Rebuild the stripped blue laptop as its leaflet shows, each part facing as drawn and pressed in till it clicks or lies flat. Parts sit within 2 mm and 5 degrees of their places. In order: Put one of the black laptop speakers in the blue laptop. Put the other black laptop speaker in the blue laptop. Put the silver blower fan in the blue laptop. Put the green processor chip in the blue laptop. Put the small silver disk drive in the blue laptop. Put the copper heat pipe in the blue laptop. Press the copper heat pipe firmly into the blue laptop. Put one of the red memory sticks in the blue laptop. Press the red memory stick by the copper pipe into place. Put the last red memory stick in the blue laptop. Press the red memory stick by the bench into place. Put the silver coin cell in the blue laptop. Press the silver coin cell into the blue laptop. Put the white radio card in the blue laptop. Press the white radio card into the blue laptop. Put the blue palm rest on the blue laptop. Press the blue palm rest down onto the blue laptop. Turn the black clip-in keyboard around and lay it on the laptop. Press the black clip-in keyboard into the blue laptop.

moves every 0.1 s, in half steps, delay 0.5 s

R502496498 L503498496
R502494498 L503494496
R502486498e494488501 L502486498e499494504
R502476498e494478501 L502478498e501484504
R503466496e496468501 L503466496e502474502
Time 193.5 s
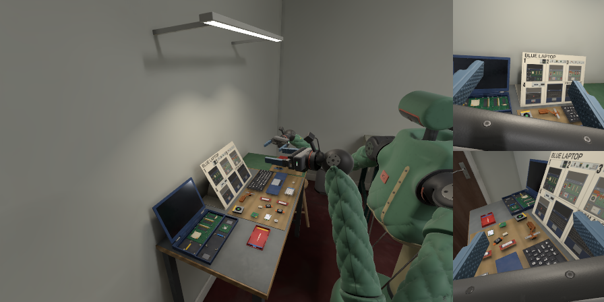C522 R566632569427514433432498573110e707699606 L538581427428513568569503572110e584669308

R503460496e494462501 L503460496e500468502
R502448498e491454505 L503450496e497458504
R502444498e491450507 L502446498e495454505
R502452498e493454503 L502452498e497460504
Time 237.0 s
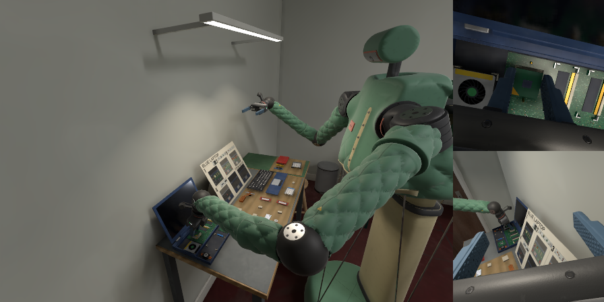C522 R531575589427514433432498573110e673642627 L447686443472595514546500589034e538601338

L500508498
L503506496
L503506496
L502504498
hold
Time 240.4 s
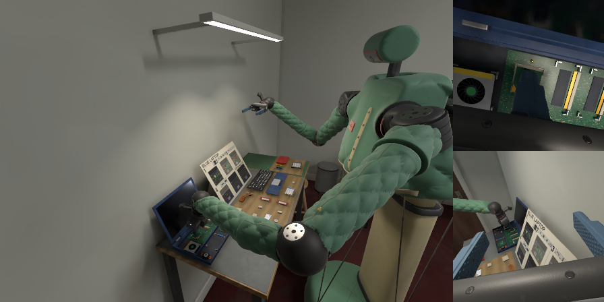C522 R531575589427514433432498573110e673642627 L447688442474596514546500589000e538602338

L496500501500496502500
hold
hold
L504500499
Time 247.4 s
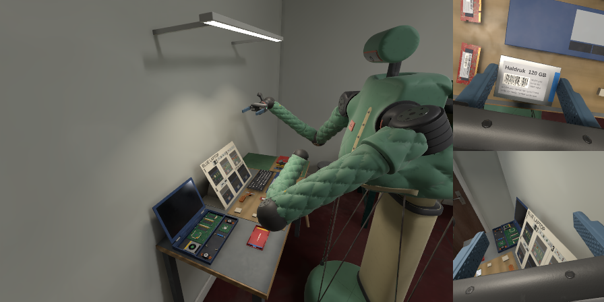C522 R531575589427514433432498573110e672641627 L577675516473595516551500586077e533627396

L416492430e509460412
L416492428e513462415
L418494429502498500500e514458423
L416496428
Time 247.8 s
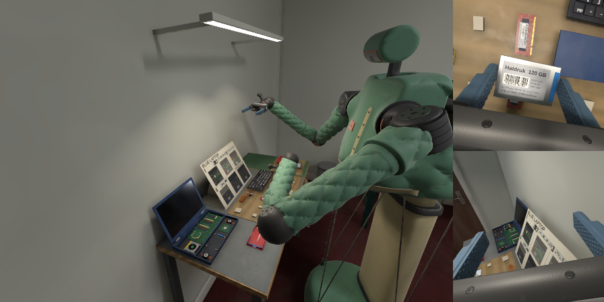C522 R531575589427514433432498573110e673641627 L558672501473595516550499587077e531618373

L418498431500498500500
L416498428
L416498430
L414500428e518466450
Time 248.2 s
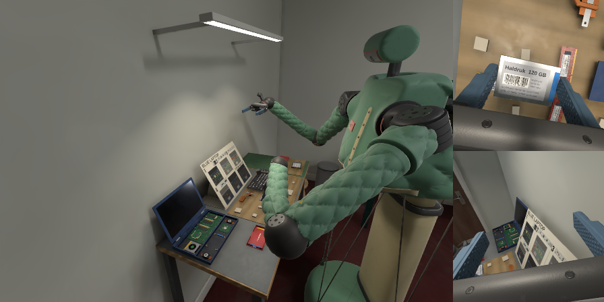C522 R531575589427514433432498573110e673642627 L539671486473595517550499587077e534609353

L418502431500498502500
L418504431
L418506431498498500500
L418506429
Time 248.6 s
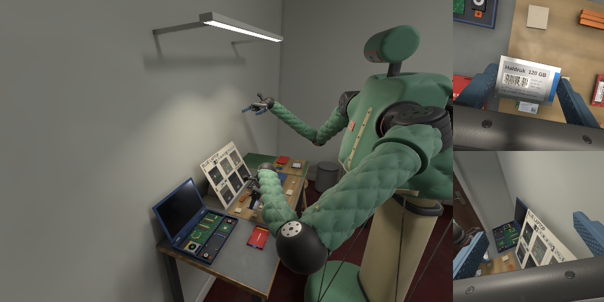C522 R531575589427514433432498573110e673642627 L521671471473595517548498588077e538601337

L416506428e509480479
L414508428500498500500e507482483
L418510431e506490489
L432524441498498502500e502502498
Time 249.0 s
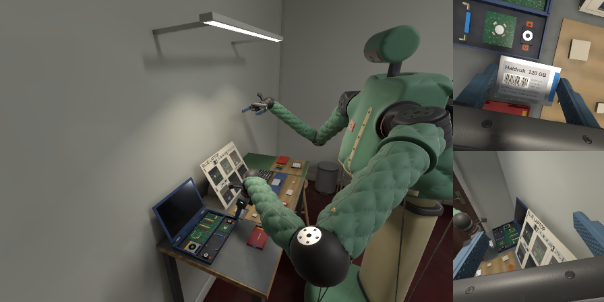C522 R531575589427514433432498573110e673642627 L502672456473595516548499588077e543595326

L446538453e499512506
L474548474e496520514
L493546491
L502528498
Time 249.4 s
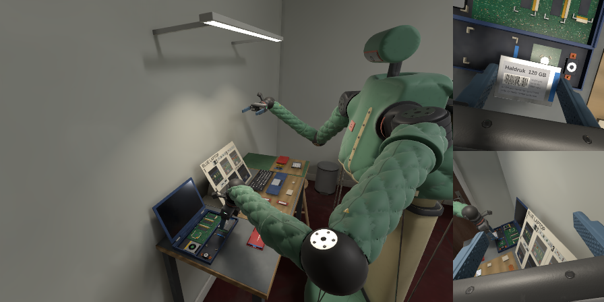C522 R531575589427514433432498573110e673642627 L484674441473595515547499588077e547590320

hold
hold
hold
L502498498
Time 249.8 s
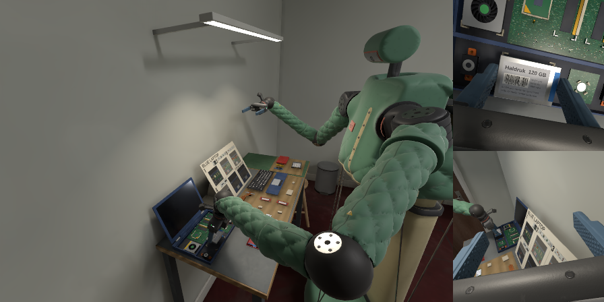C522 R531575589427514433432498573110e673642627 L472682431473595514546500589077e548592319

L500500498
L500504498
L502506498502500498500
L502508498
L502510498
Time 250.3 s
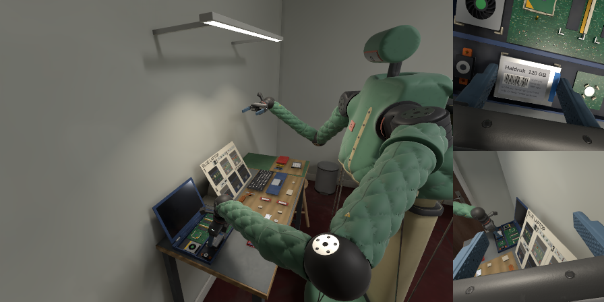C522 R531575589427514433432498573110e673642627 L472686431473595514546500589077e548593319

L502512498
L502510498
L500506498
hold
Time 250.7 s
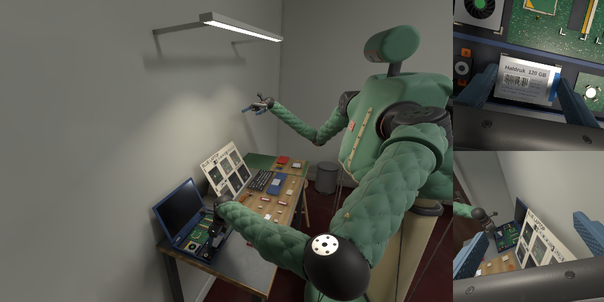C522 R531575589427514433432498573110e673642627 L472687431473595514546500589077e548594320

hold
L500500498500500500510
L500498498500500500506
hold
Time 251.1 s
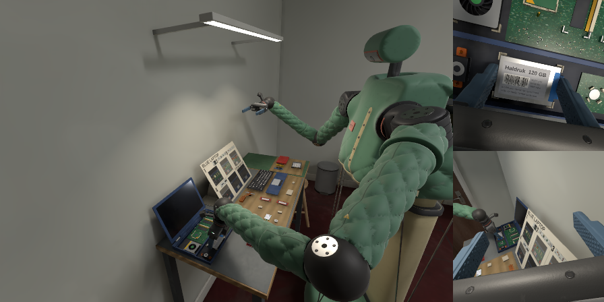C522 R531575589427514433432498573110e673642627 L472690431473595514546499589077e548595320

hold
hold
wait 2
L502474498
L504448501500498502460
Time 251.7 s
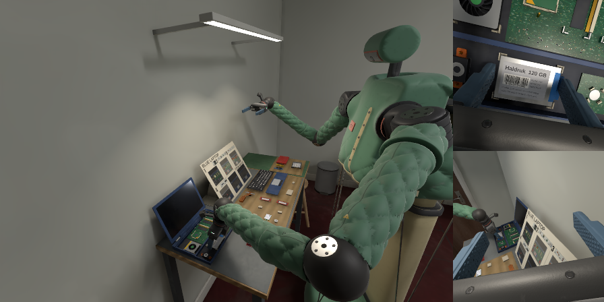C522 R531575589427514433432498573110e673642627 L472690431474595515546499589083e548595320

L512430516502496500460
L521428536502490500460e484482512
L533448560506484501460e475496531
L546472584508480501467e473516542
L551488591510478500500e474534553
L551490591510476500500e473534557
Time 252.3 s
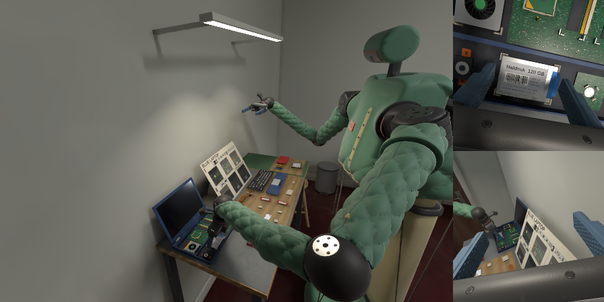C522 R531575589427514433432498573110e673642627 L472685431473595514545500589083e548593319

L553490591510476500500e472536563
L553490591508476499500e471538568
L555494593507476497500e469542580
L553496593503476496500e468540588
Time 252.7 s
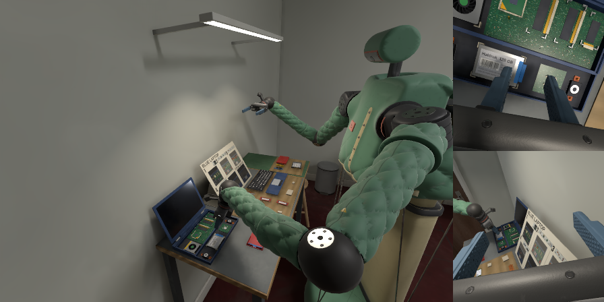C522 R531575589427514433432498573110e673642627 L479674444471595515536496593039e544592323

L549498590501476496500e467534594
L549500588499474494500e470534603
L551502591495474493500e471534611
L549504586493476493500e476532616
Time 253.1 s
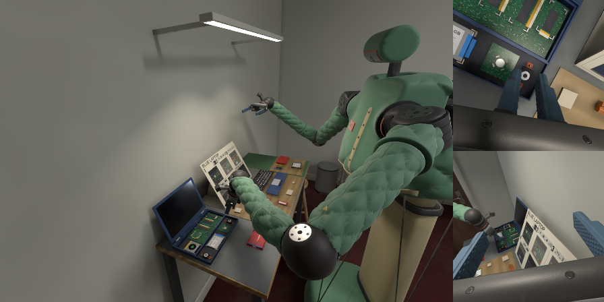C522 R531575589427514433432498573110e673642627 L489672464469594516518489598020e539599335

L551506589491476493500e479532622
L549506588491474493500
L550510585491476493500
L543512573491478495500
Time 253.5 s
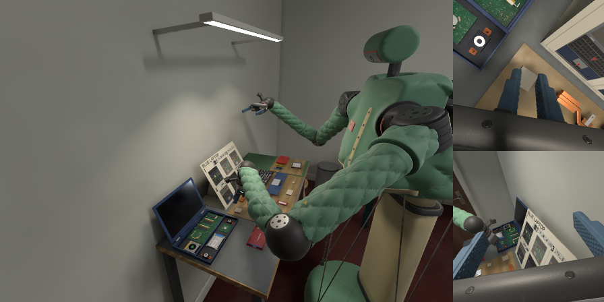C522 R531575589427514433432498573110e673642627 L500672485470595511499488599020e533607354

L531522549494484497500
L516528525498492500500
L507520505
hold
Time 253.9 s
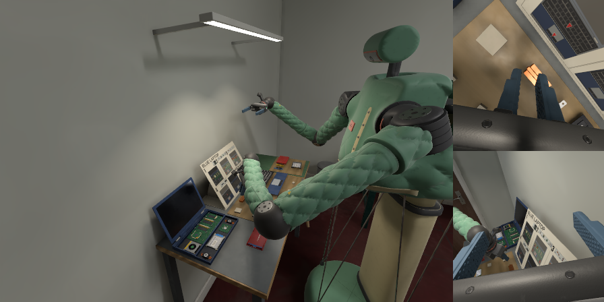C522 R531575589427514433432498573110e673642627 L510674504474597500480495598020e528614378

hold
hold
L500502500
L500510500
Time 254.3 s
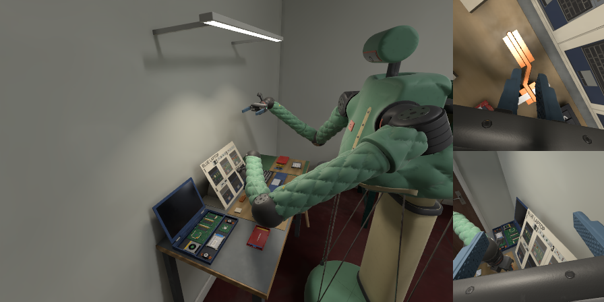C522 R531575589427514433432498573110e673641627 L517679516477597492468500595020e529619394

L500518498
L501522496
L501520496
L502514498
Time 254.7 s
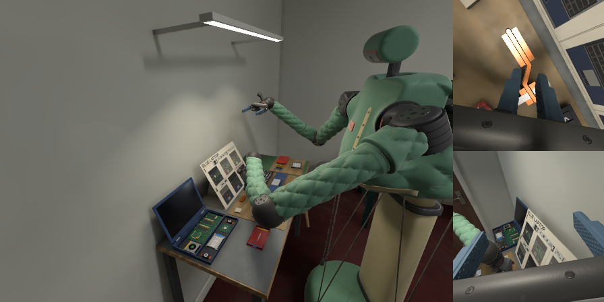C522 R531575589427514433432498573110e673641627 L517680516477597493468500595020e529620394

L502508498
L502504498
hold
hold
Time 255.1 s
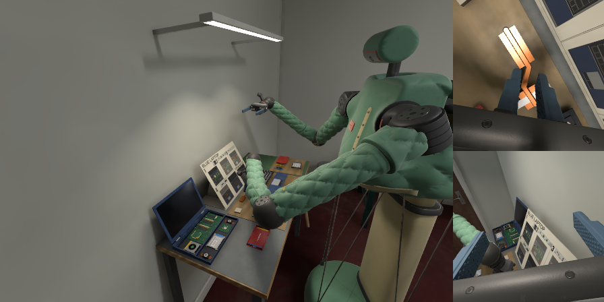C522 R531575589427514433432498573110e673641627 L517684517477597493468500595020e530622394

L502496498500500500480
hold
L500498498
hold
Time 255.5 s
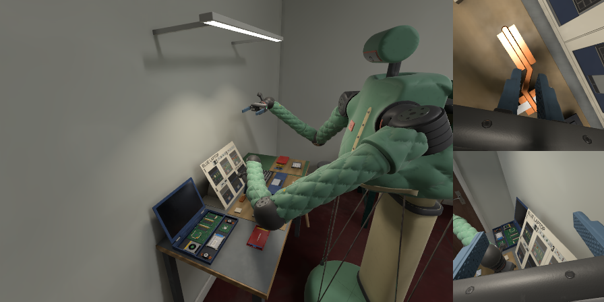C522 R531575589427514433432498573110e673641627 L517687516477597493468500595020e531623394

hold
hold
L502472498
L499448494
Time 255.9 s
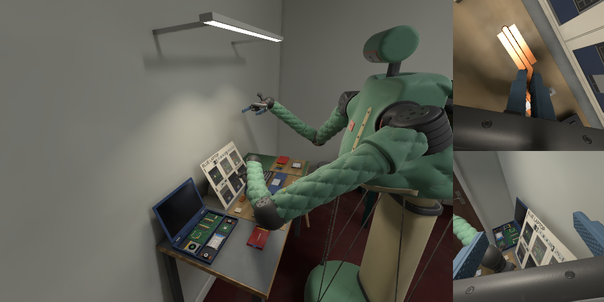C522 R531575589427514433432498573110e673641627 L517687517477597492468500595007e531623394

L480436475504500503500
L459442453508500503500e486464449
L443460435513502506500
L433476423515502508500
L429486420517502509500
